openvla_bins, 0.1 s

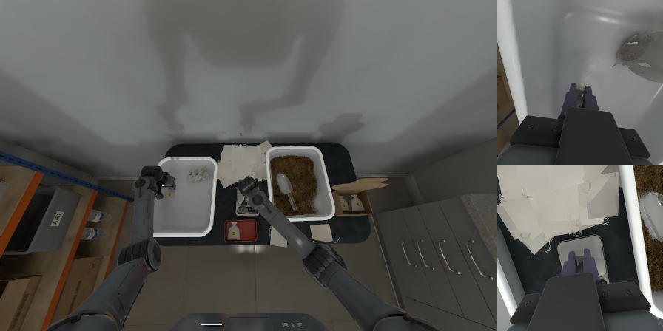R 2 108 890, 2 10 99, 100 4 -2, 16. L -430 120 930, 0 40 92, 100 2 -1, 15. Base. Head 0 66. Camera 962, 0 -41 -91

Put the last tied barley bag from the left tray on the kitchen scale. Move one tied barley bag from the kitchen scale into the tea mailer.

139 127 120 128 128 128 26 129 124 120 128 128 128 23 128 128 128 128 128
